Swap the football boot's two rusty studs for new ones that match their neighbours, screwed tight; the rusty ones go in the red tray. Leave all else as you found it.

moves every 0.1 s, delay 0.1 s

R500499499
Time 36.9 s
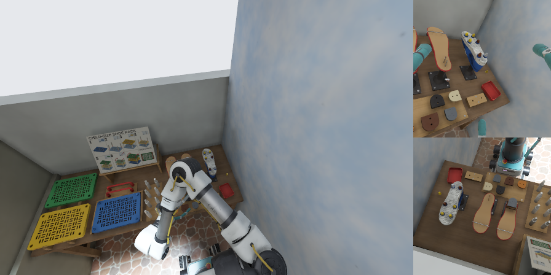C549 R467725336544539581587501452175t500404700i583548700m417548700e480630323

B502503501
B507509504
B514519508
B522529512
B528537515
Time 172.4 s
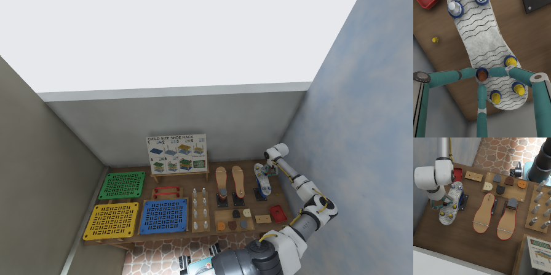C549 R613765393500600500445500584026t500481699i517510700m483510700e622678301

R500498499500571500500
R500498499500572500500
R499499498500572500500
R499499498500572500500
R499498498500572500500
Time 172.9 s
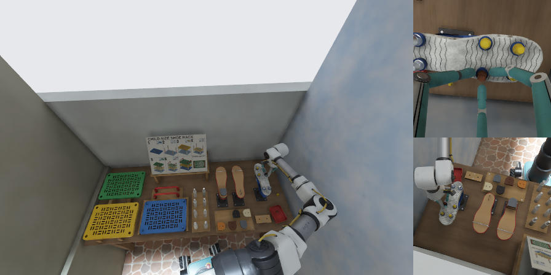C549 R613766393500600500545500589026t500481699i517510700m483510700e621679301

R499498499500572500500e497504502
R499500499500572500500
R499501499500572500500
R499502498500572500500
R499501498500561500500t500505500i495497500m505498500
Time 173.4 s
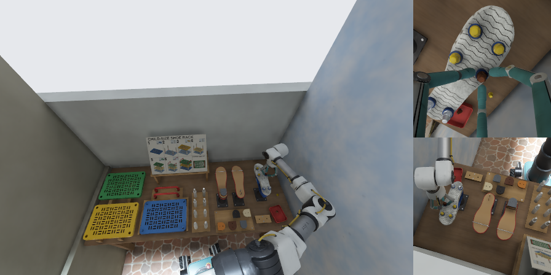C549 R613766393500600500600500505026t500481699i517510700m483510700e621681301

R499499498500543499500
R499499498500525499500t500505500i495497500m504497500
R499498498t500501500i498499500m501499500
Rt500505499i493496498m506496498
Rt500509497i488493495m512493496
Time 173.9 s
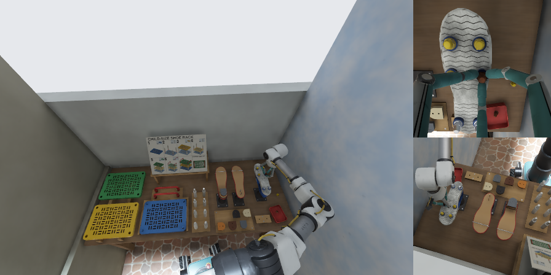C549 R613767392500600500590500456014t500487699i511507700m488507699e620682301

Rt500508498i490494496m510495497
Rm508495497
R499498499500498500500t500507498
R500498499500487500500
R499498499500473500500m509495496
R499498499500455500500
R499498498500441500500
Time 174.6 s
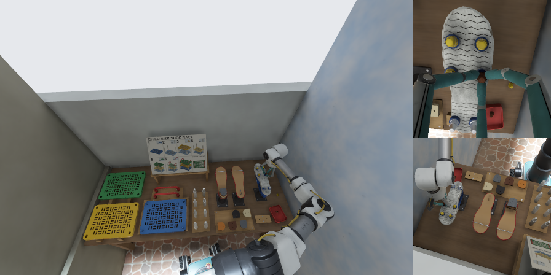C549 R613767393500600500595500467010t500488699i509506699m489505699e620682301

R500498498500433500500
R500497498500429500500i493493497m510497497e501494502
R500497498500428500500
R500497498500428500500
R499498499500428501500t500508497i491494496
